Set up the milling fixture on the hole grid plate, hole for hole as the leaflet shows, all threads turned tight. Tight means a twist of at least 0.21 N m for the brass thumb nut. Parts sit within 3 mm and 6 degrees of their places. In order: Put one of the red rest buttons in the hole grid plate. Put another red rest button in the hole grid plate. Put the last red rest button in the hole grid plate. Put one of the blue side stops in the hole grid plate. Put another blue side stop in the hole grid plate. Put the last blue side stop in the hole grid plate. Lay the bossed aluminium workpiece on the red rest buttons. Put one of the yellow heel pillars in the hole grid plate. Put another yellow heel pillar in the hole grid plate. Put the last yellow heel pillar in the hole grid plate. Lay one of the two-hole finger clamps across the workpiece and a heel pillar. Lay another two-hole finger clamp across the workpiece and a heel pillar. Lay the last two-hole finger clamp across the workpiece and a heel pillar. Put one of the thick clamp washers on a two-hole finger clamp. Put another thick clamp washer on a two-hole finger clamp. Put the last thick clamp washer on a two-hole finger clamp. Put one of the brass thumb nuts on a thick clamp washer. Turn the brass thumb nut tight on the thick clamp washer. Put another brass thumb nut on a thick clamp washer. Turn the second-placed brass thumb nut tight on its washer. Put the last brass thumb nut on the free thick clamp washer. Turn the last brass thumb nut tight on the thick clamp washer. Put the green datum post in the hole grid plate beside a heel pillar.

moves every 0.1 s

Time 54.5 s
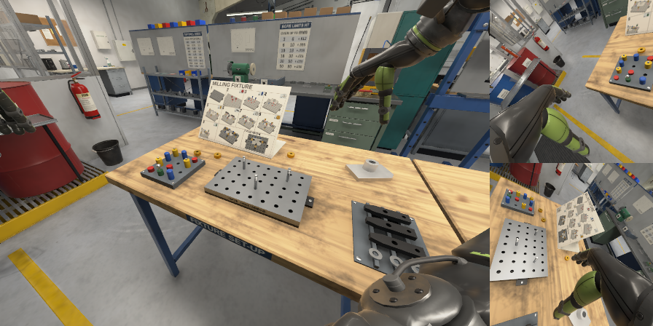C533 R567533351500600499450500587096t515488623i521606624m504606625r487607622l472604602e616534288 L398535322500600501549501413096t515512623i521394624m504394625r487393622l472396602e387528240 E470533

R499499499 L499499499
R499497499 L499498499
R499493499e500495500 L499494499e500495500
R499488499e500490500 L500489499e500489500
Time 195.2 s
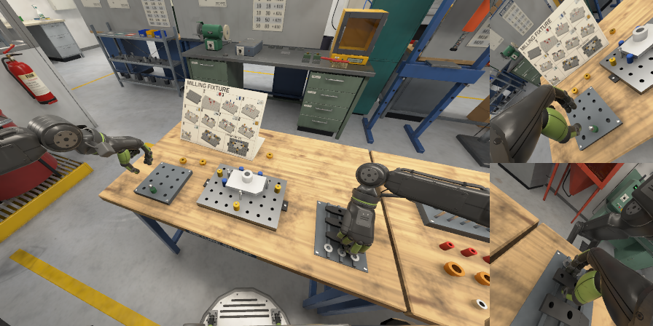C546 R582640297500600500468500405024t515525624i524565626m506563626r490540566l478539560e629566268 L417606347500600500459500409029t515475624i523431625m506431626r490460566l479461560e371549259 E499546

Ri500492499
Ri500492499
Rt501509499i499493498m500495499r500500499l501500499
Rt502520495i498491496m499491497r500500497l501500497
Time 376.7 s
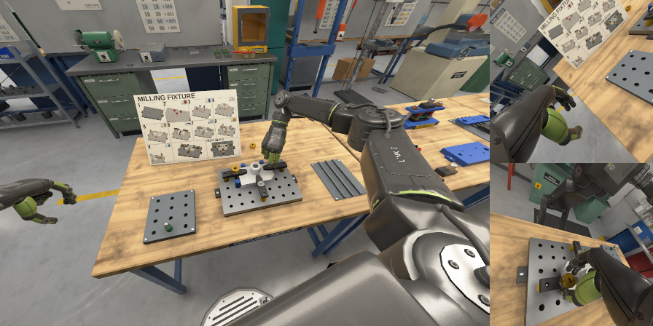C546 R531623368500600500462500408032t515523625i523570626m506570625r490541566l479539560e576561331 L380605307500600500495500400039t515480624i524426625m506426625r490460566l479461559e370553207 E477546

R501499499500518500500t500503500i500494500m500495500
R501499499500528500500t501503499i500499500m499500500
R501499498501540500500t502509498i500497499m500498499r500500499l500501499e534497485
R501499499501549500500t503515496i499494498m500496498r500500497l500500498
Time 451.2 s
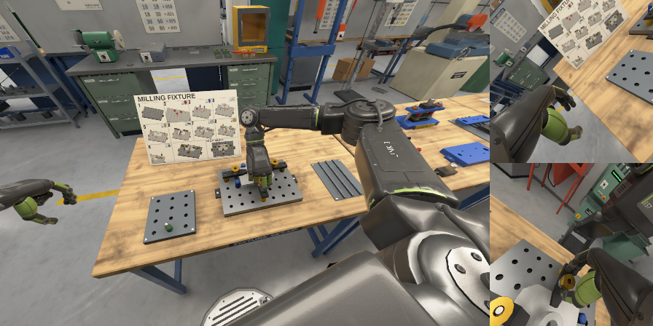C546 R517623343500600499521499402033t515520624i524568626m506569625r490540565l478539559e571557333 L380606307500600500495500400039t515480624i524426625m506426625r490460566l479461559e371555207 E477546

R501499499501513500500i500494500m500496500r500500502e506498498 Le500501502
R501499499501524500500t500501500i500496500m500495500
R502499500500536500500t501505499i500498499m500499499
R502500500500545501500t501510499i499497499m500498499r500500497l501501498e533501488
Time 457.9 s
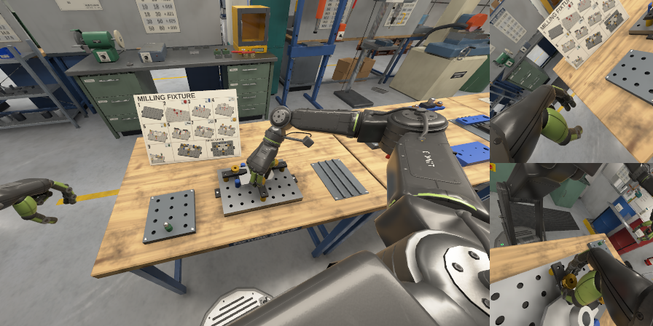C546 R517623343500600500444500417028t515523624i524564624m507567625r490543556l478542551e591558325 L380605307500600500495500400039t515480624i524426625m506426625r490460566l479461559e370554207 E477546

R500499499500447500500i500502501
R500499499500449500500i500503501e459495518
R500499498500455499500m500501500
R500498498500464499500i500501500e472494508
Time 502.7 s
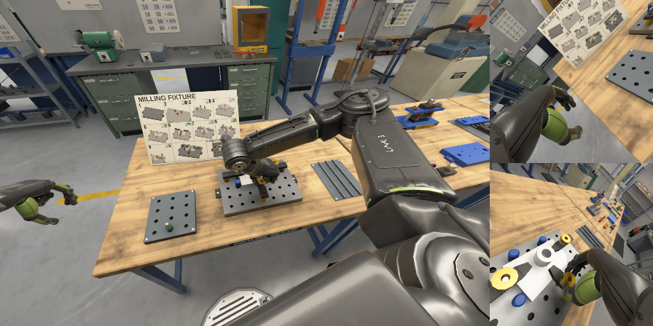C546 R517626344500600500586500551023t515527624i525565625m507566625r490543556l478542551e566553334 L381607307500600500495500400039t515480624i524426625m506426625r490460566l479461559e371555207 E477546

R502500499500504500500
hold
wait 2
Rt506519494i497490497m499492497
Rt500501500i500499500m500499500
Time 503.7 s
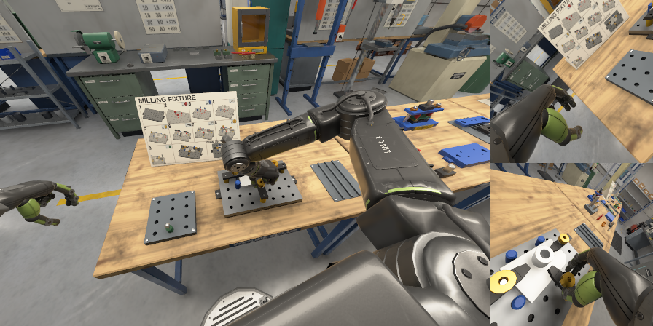C546 R517627344501600500588499548032t514522624i525569625m507571625r490543556l478542551e565553335 L380607307500600500495500400039t515480624i524426625m506426625r490460566l479461559e370555207 E477546

R501499500t501496500i499505500r500498506l500499504
Rt500499500r500499504l500499503
R501494499t500501500i499499500l500499506 L496499497
R501485499r500501504e501486499 L487498492
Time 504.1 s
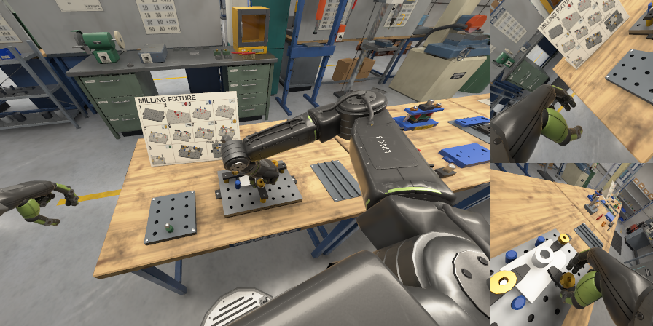C546 R517626343501600500588499548040t515519624i524574625m507574625r490540561l478539556e565553334 L379607307500600500495500400039t515480624i524426625m506426625r490460566l479461559e371555207 E477546

R497480497500497501500l501500504e496476498 L478498488
R489480493500491500500e488473498 L472497485500499500500
R478484488500487500500r500500502e480481500 L473497486
R465489483500484500500r500499501e470490502 L480498489
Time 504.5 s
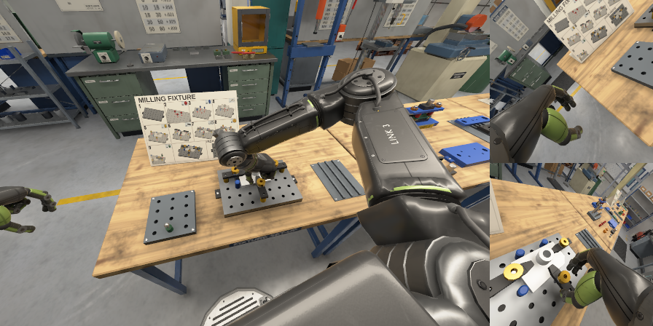C546 R511617341500600500581500558040t515519624i524574625m507574625r490541565l479539560e561542334 L368606302500600500496500400039t515480624i524426625m506426625r490460566l479461559e371555202 E477546

R457494479500483500500r500499501e458494501 L487499493
R453498477500483500500e455500500 L492499496
R452499476500481500500e457507499 L496498497
R452500476500478500500e458505496
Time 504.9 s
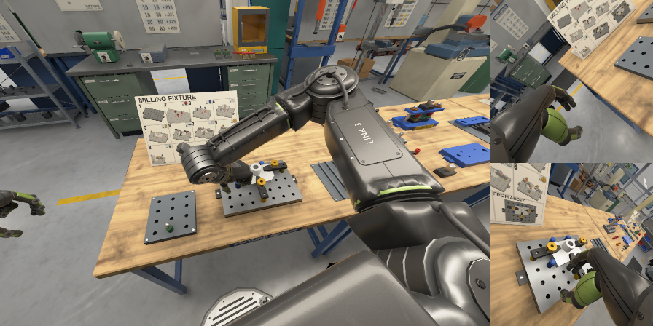C546 R491616331501600500562499578040t515519624i524574625m507574625r490540566l479539560e542542334 L364606299501600500496500400039t515480624i524426625m506426625r490460566l479461559e372555200 E477546

R453501476500476500500
R453501475500475501500
R452500475500475501500 L502499500
R452500476500477500500e462500486
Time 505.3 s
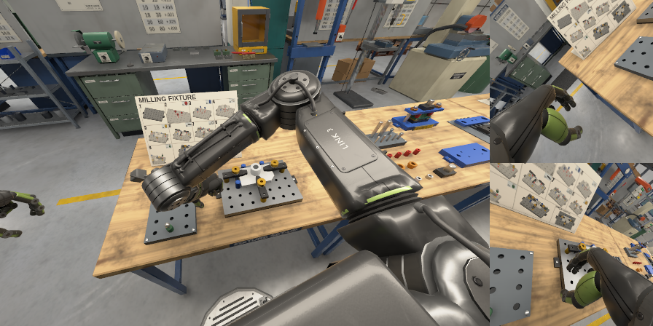C546 R469617321501600501529499596040t515519624i524574625m507574625r490540566l479539560e525543330 L364606300500600500496500400039t515480624i524426625m506426625r490460566l479461559e372555201 E477546

R452502476500480500500e463504485
R453504477500482501500e469519488
R458507479499484501500e476532491
R465511482500484501500e480534491
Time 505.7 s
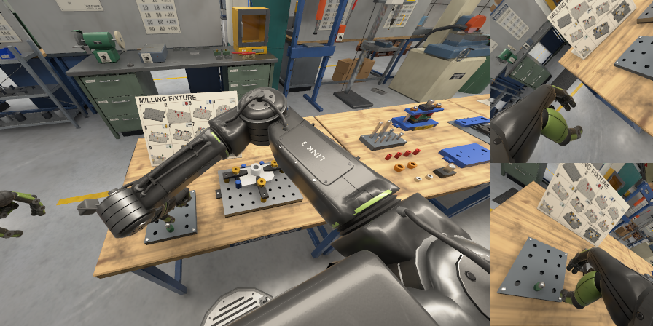C546 R448619311501600500501500600040t515519624i524574625m507574625r490540566l479539560e511550325 L364607300500600500496500400039t515480624i524426625m506426625r490460566l479461559e372555201 E477546

R477514488500487501500e488532494 Le499501501
R489515494500492501500e497529498
R498513498500496501500e500522499
R501509500e502517500
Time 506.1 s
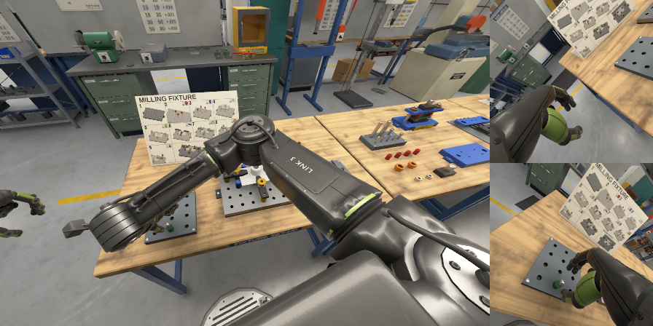C546 R441625307501600500487500599040t515519624i524574625m507574625r490540566l479539560e508562323 L364606300500600500496500400039t515480624i524426625m506426625r490460566l479461559e372555201 E477546

R502505500e502512500
R502502500
hold
hold
hold
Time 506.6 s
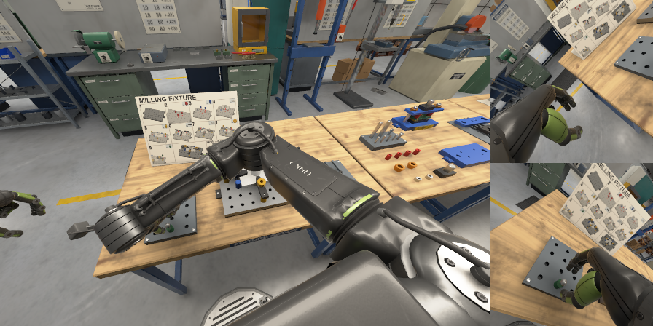C546 R441627307500600500487500599040t515519624i524574625m507574625r490540566l479539560e509565323 L364607300500600500496500400039t515480624i524426625m506426625r490460566l479461559e372556201 E477546

hold
hold
R502499499 L502498500
hold
hold
L502498499
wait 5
R502505500t500504500i500495500m499495500e501511499
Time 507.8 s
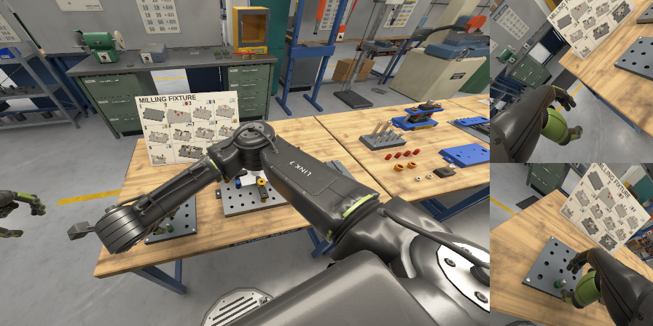C546 R441627307500600500487500599040t515519624i524574625m507574625r490540566l479539560e509565323 L364606300500600500496500400039t515480624i524426625m506426625r490460566l479461559e372556201 E477546

R503513500e504522499
R503517500t500504500i500495500m500495500e503526497
R502516499t500504500e502525495
R501514499t500502500e502521495
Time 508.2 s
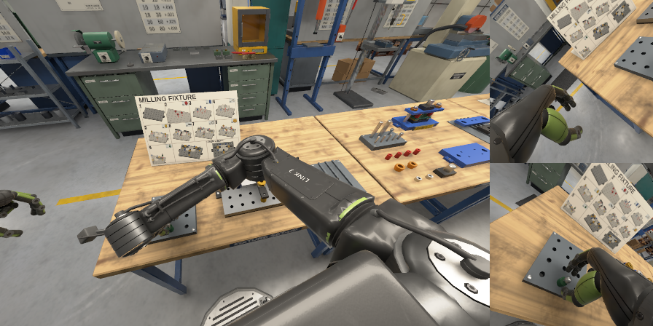C546 R442634307500600500487500599030t515524624i524568625m506568625r490540566l479539560e510575322 L364606300500600500496500400039t515480624i524426625m506426625r490460566l479461559e372555201 E477546

R501512499t501512498i499494499m500494498r500500498l500500498e502516496
R502509499t500503500i500498500m500498500r500500499l500499500e501514496
R502506500t500510498i499495499m499495499r500500498l500500498e501510497
Rt499495501i500503500m500503501r500500501l500500501e500505498
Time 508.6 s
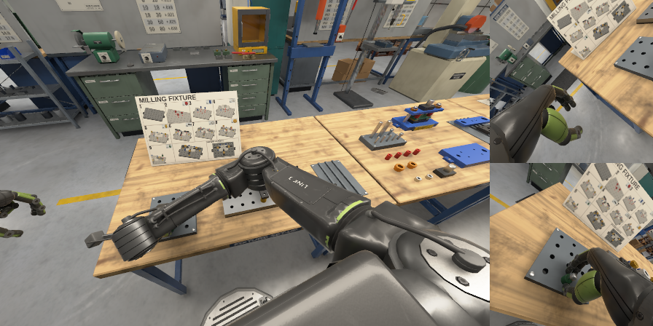C546 R442638307500600500487500599019t516530623i523565625m506565625r490540565l479539559e512581321 L364606300500600500496500400039t515480624i524426625m506426625r490460566l479461559e372556201 E477546

hold
Rt499493502i501504501
R501499499t500497501r500500501
hold
R501499499
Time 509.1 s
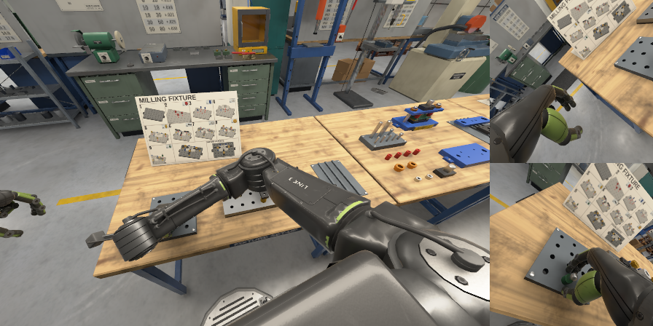C546 R442639307500600500487500599028t515525625i524568626m506567625r490540566l478539560e512582321 L364606300500600500496500400039t515480624i524426625m506426625r490460566l479461559e372556201 E477546

R501499499t500501500
hold
R501499499
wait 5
Rt500507500i500494500m500495500
hold
Rt500507500i500494500m500495500
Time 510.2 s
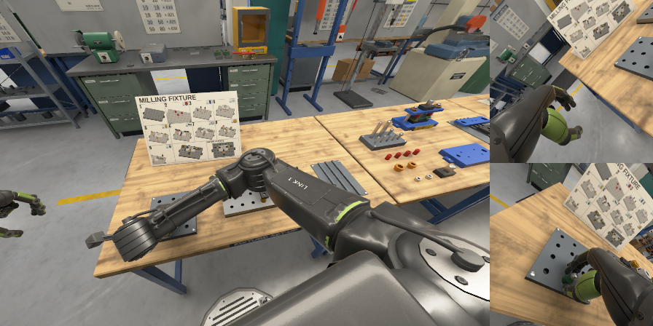C546 R442639307500600500487500599017t515531625i524563626m506563625r490540566l478539560e511582321 L364606300500600500496500400039t515480624i524426625m506426625r490460566l479461559e372556201 E477546

Rt500506499i500494499m500495500
Rt500501499i500498499m500495500
Rm500495500
Rt501508498i499496499m500499499
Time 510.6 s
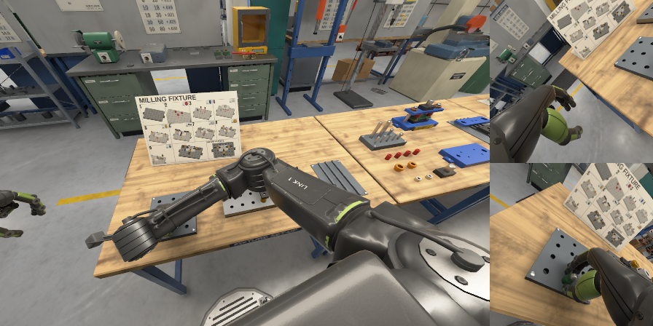C546 R442639307500600500487500599015t515531625i524561625m507559626r490540566l478539560e511582321 L364606300500600500496500400039t515480624i524426625m506426625r490460566l479461559e372556201 E477546

Rt502516496i499493499m499497498r500500497l501500498
Rt502519495i498492498m499496497
Rt502516495m500494497r500500497l501501497
R501497500i498490496r500500497l501500497
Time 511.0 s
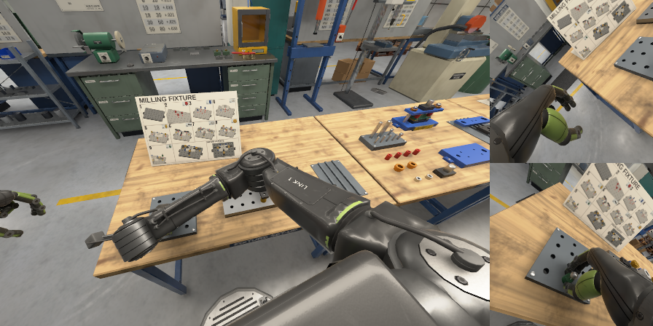C546 R442639307500600500487500599011t515534624i524562626m506559625r490540563l479540557e511582321 L364606300500600500496500400039t515480624i524426625m506426625r490460566l479461559e372556201 E477546

R501492500r500500497e499501499
R502484500501499500500t502515495i498490497r500500497l500500498e501499501
R505476502501497499500
R511472507500494500500t502516495r500501497l500500498
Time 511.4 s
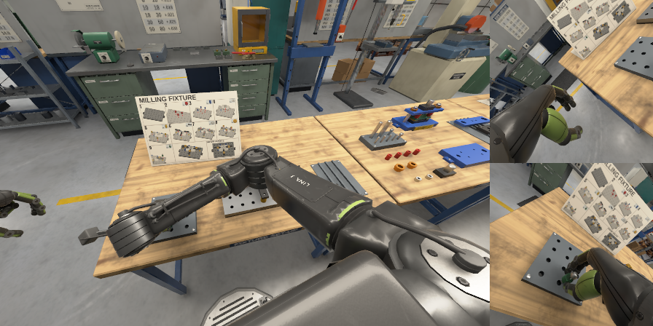C546 R443631308500600501483500599011t515534624i524562626m507560625r490540560l479540554e512580322 L364606300500600500496500400039t515480624i524426625m506426625r490460566l479461559e372556201 E477546

R522472514500491500500l500501498
R531475521500490500500t502518494i498488496m499493497r500501498l500501498
R537480526500489500500t503520493m499492497r500501498l500501498e546482522
R540486529500489500500
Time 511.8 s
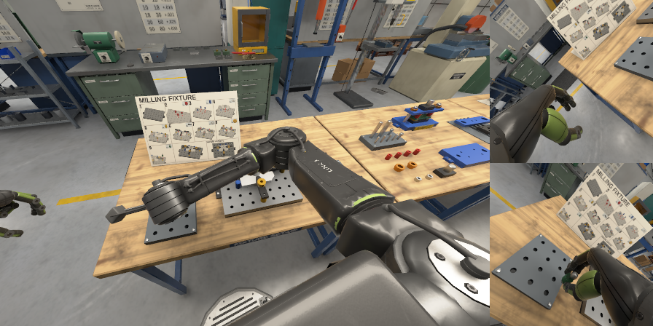C546 R456621318500600501468499595011t514534624i524562626m506559625r490541557l478541552e529573331 L364606300500600500496500400039t515480624i524426625m506426625r490460566l479461559e372555201 E477546

R542490530499489500500r499501499l500501499
R543492530499488500500
R543493530500487499500
R543494531500486499500i497487496r500501499
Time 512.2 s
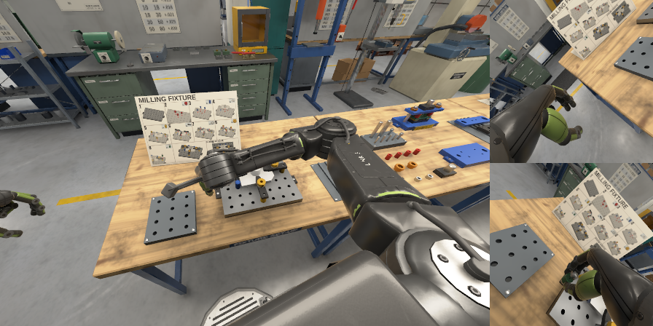C546 R474618331501600500450500587011t514534624i525562626m506559625r490542556l478542551e557569335 L364606300500600500496500400039t515480624i524426625m506426625r490460566l479461559e372556200 E477546

R543494531500485500500
R543494531500484500500
R544493531500484500500
R544493531500484500500
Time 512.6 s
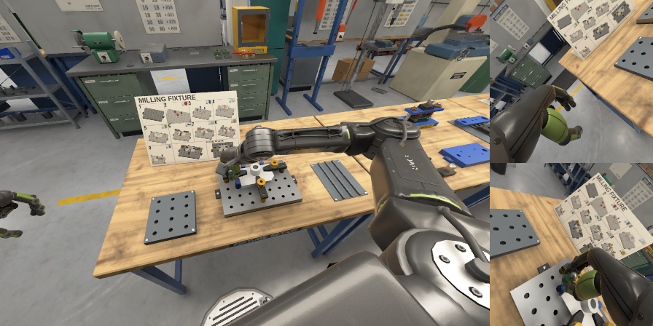C546 R493616346500600500431500572011t514534624i524561626m506559625r490543556l478542551e584565328 L364606299500600500496500400039t515480624i524426625m506426625r490460566l479461559e371556200 E477546

R543494531500484500500
R543494530500484500500
R543494531500484500500
R543494531500485500500
